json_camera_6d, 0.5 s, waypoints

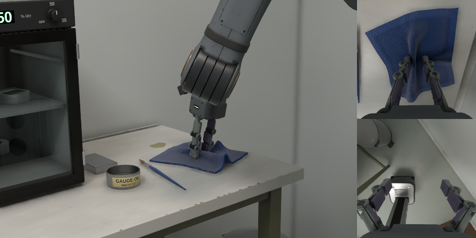R 670 -73 1573, 2 97 24, 100 1 -10, 106. L 55 74 1468, -13 91 39, 72 -18 67, 27. Camera 1213, -2 -97 -24
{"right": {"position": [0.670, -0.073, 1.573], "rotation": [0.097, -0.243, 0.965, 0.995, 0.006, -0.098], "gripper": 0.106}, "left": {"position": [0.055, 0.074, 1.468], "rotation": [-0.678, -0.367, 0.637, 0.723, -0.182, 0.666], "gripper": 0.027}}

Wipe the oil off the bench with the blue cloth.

{"right": {"position": [0.669, -0.073, 1.573], "rotation": [0.097, -0.243, 0.965, 0.995, 0.006, -0.098], "gripper": 0.106}, "left": {"position": [0.052, 0.077, 1.470], "rotation": [-0.677, -0.366, 0.638, 0.724, -0.176, 0.667], "gripper": 0.006}}
